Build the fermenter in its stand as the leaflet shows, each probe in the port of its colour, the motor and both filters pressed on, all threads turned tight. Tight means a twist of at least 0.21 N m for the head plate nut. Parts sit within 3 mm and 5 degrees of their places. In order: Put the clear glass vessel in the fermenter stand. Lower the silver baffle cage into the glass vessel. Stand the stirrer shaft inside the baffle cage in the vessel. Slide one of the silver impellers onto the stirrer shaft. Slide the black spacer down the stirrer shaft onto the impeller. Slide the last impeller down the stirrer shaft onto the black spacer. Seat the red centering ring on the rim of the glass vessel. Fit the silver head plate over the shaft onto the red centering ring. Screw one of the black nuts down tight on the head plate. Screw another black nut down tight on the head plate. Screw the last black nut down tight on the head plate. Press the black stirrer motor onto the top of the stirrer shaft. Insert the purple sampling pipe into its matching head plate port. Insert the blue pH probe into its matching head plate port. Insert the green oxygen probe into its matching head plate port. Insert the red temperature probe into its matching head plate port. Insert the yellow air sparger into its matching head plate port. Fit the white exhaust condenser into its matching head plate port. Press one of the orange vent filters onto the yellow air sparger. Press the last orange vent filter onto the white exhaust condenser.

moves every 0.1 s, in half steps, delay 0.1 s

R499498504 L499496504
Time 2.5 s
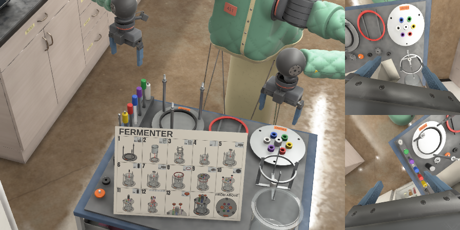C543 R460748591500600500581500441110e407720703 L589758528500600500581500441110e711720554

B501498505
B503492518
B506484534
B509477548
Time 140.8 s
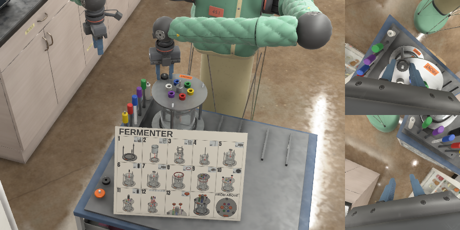C543 R431754612500600500541500409039e373727720 L494774597500600500596500526036e612691558

L504496501500438500500e489484507
L504496501500476500500
hold
L502498501500500500463
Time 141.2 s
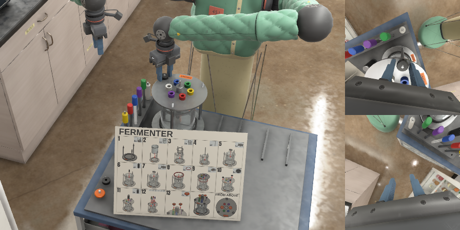C543 R432754612500600500541500409039e373727719 L494774597500600500579500561036e611686560

hold
hold
hold
hold
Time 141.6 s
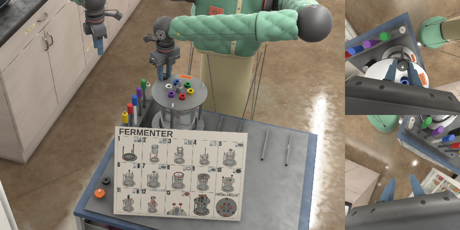C543 R432754612500600500541500409039e373727719 L494774597500600500579500561027e611686560

hold
L502498501498546501500
L502498501498594501500e496542485
L502498501500608500500
L502498501500608500500e496546485
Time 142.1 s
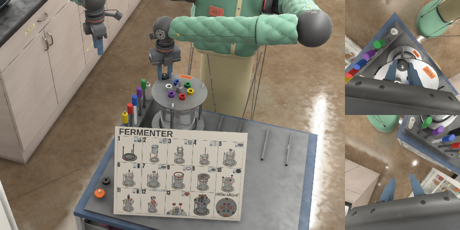C543 R431754612500600500541500409039e373727719 L494774597500600500600500510027e612692558

L502498501500608500500
L502498501500612500500e495544487
L502498501500610500500
L502498501500608500500e493538489
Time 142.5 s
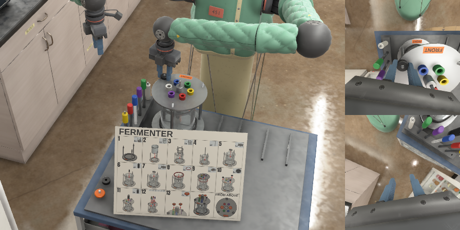C543 R431754612500600500541500409039e373727719 L494774597500600500581500441027e612698556

L502498501500610500500
L502498501500608500500e494536491
L502498501500610500500
L502498501500610500500e494534493
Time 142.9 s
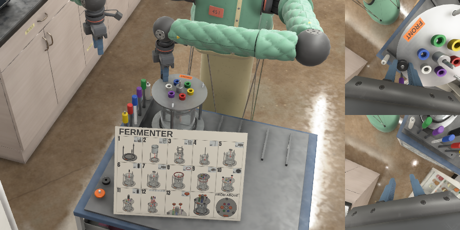C543 R432754612500600500541500409039e373727719 L494774597500600500511500401027e613704554

L502498501500610500500
L504498501500610500500e496534493
L504498501500606500500
L504498501500610500500e493528496
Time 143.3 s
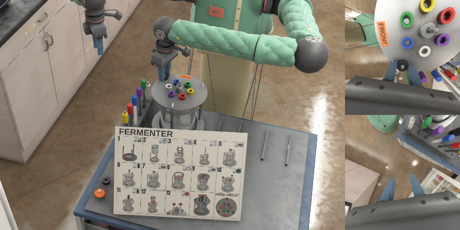C543 R431754612500600500541500409039e373727719 L494774597500600500426500432027e613712553

L502498501500608500500
L502498501500608500500e493528496
L502498499498610501500
L502498499498604501500e491522498
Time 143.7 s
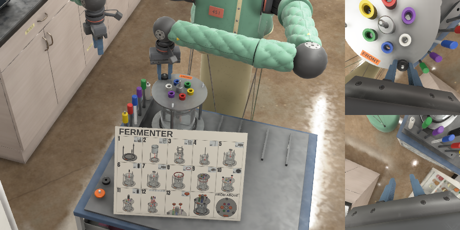C543 R432754612500600500541500409039e373727719 L494774597500600500400500508027e612717552

L502498499500580500500
L502498499500556500500
L502498499500544500500
L502498499500542500500
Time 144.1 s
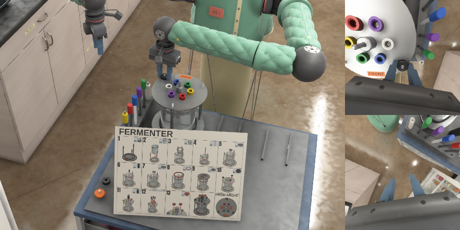C543 R432754612500600500541500409039e373727719 L494774597500600500416500555027e612720552

L502498499498540501500e492506500
L502498499498540501500
L502498499500540500500
L502498499498538501500
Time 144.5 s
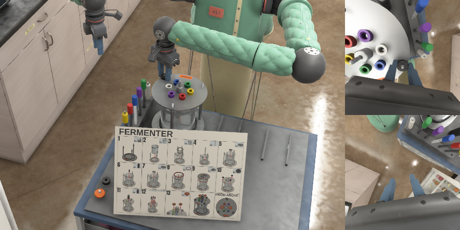C543 R432754612500600500541500409039e373727719 L494774597500600500434500575027e612720552

L502498499498524501500
hold
hold
L502498501501510502500
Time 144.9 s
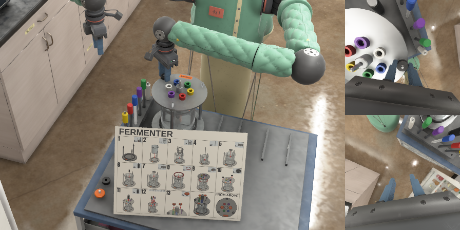C543 R432754612500600500541500409039e373727719 L494774597500600500445500583027e612721551

L502498501501516502500
L502498501500512500500
hold
hold
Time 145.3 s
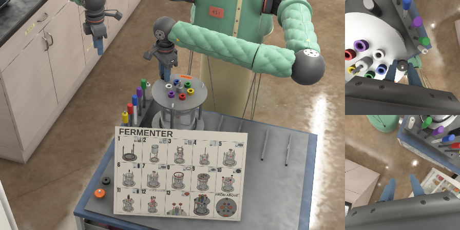C543 R432754612500600500541500409039e373727719 L494774597500600500451500587027e612722551

L502498501498510501500
L502498501498516501500
L502498501500512500500
Le496502499
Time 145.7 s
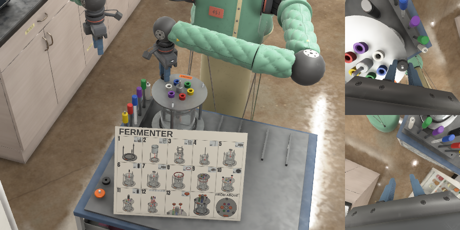C543 R432754612500600500541500409039e373727719 L494774597500600500456500590027e612722551

hold
hold
L502498501498502501511
hold
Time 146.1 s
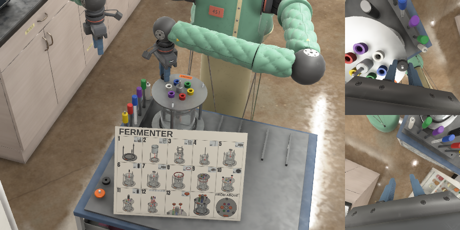C543 R432754612500600500541500409039e373727720 L494774597500600500457500590027e612722551

hold
hold
L502492501
L502478501
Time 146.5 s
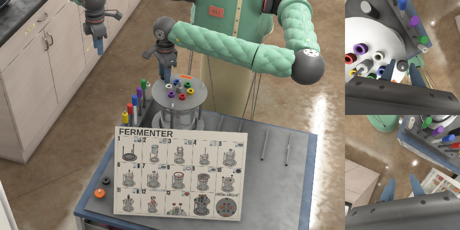C543 R431754612500600500541500409039e373727720 L494774597500600500458500591038e612721551

L504458501
L509434496501492502500
L517420487501480502500e514462505
L530440474500464500500e530464505
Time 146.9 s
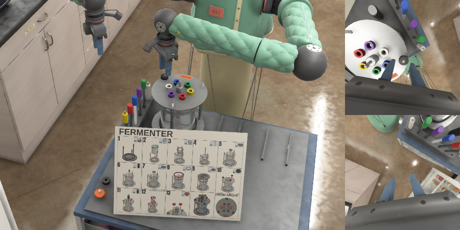C543 R431754612500600500541500409039e373727720 L496762595499600500451500587038e615715552

L544470462502448499500e544484501
L549490456502440499500e549496500
L548494453500440500500e550492502
L546498455500440500500
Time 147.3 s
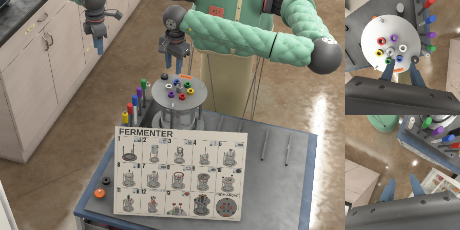C543 R432754612500600500541500409039e373727719 L504758587500600500423499564038e624711552

L546496455500440500503
L547498457500440500500
L547504457500440500500
L548514454500440500500e545502505
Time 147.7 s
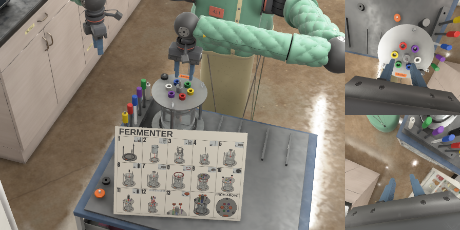C543 R431754612500600500541500409039e373727720 L513758577499600500403499523041e636710553

L548522454499440498500
L547528457500440500500
L547534457500442500500
L548536454500440500500e541518506
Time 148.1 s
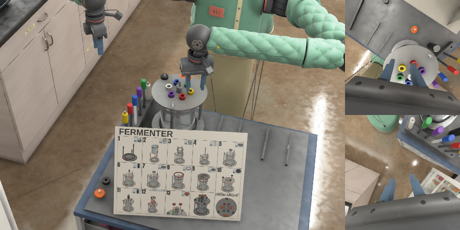C543 R432754612500600500541500409039e373727720 L523764566499600500403500477041e648711554

L546538455500440500500
L546542455498440501500
L547548457499440498503
L547552457500440500500e530528505
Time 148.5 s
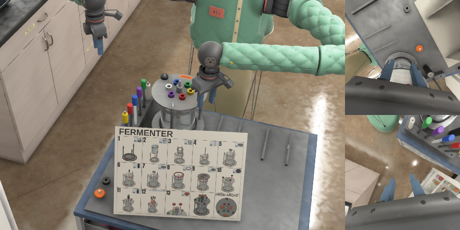C543 R432754612500600500541500409039e373727720 L533774556500600500423500436041e658715556

L546554455500442500500e528526505
L548554454500442500500e526528506
L546554455500440500500e526530506
L547552457498440501500
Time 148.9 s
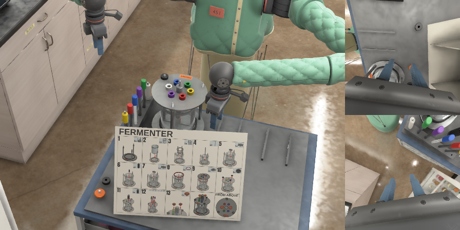C543 R432754612500600500541500409039e373727720 L543788544500600501464501407044e669722558

L549554456498440501500
L546556455500440500500
L546554455500442500500e516530504
L543552460500444500500e511526503
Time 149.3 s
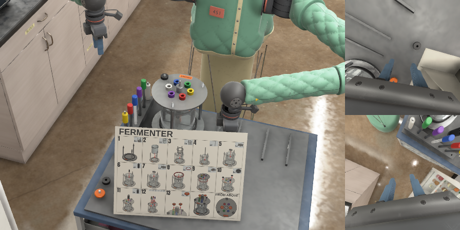C543 R432754612500600500541500409039e373727720 L552799535500600500504500400044e675727560

L540544463500450500500e514524505
L532536471500460500500
L527528476498468501500
L519516485498478501500
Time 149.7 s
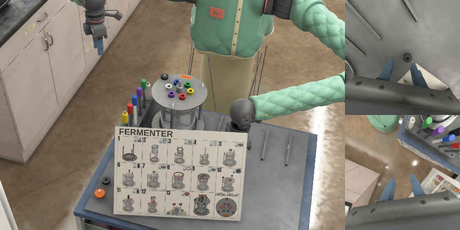C543 R432754612500600500541500409039e373728720 L559809527500600500538500408044e679731561

L513510493500486500500
L505502497
L504500499500498500500
hold
